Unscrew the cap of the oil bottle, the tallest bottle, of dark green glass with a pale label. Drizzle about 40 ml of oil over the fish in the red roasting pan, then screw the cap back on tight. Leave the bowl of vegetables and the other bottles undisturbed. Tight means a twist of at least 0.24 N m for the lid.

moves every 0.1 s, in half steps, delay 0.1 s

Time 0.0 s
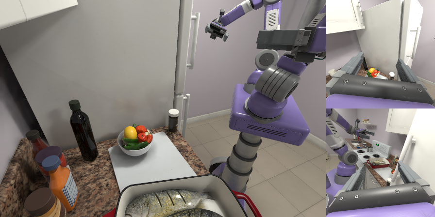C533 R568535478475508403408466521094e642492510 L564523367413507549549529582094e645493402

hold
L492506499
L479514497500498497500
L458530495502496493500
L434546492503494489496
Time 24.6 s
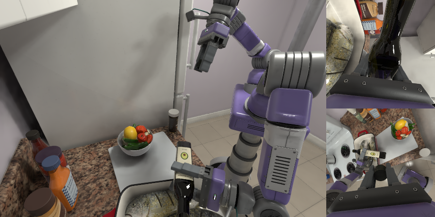C533 R531548377470587460480535592031e579518465 L509604322407506537503403524056e570534334

hold
hold
hold
hold
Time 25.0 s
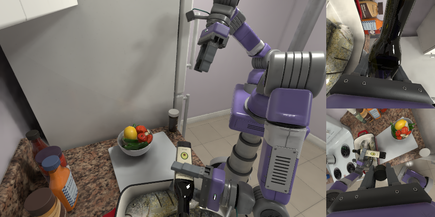C533 R531548377470587460480535592031e579518465 L509604322407506537503403524056e570534334

hold
hold
hold
hold
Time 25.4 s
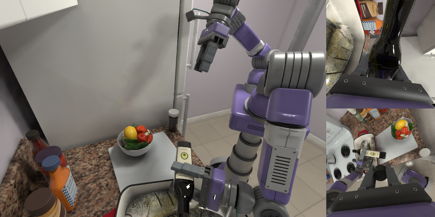C533 R531548377470587460480535592031e579518465 L509604322407506537503403524056e570534334

hold
hold
hold
hold
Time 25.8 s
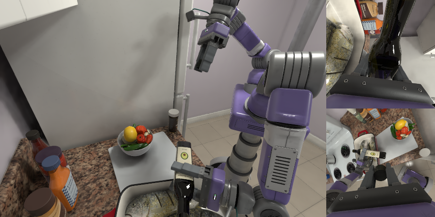C533 R531548377470587460480535592031e579518465 L509604322407506537503403524056e570534334

hold
hold
hold
hold
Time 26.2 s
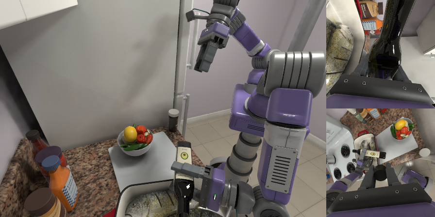C533 R531548377470587460480535592031e579518465 L509604322407506537503403524056e570534334

hold
hold
hold
hold
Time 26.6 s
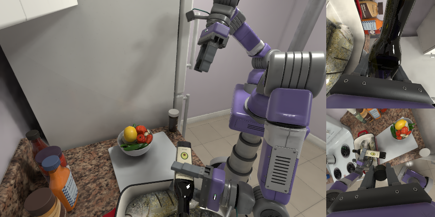C533 R531548377470587460480535592031e579518465 L509604322407506537503403524056e570534334

hold
hold
hold
hold
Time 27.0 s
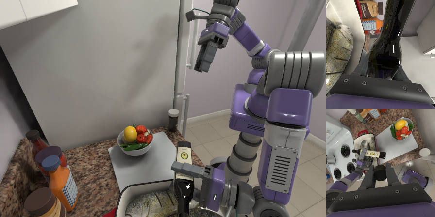C533 R531548377470587460480535592031e579518465 L509604322407506537503403524056e570534334

hold
hold
hold
hold
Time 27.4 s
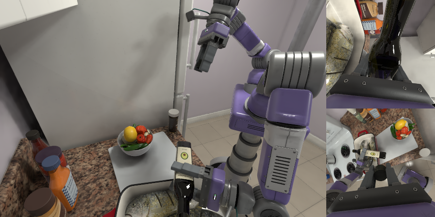C533 R531548377470587460480535592031e579518465 L509604322407506537503403524056e570534334

hold
hold
hold
hold
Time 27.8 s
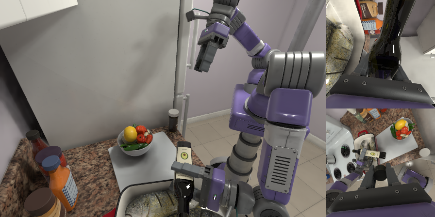C533 R531548377470587460480535592031e579518465 L509604322407506537503403524056e570534334

hold
hold
hold
hold
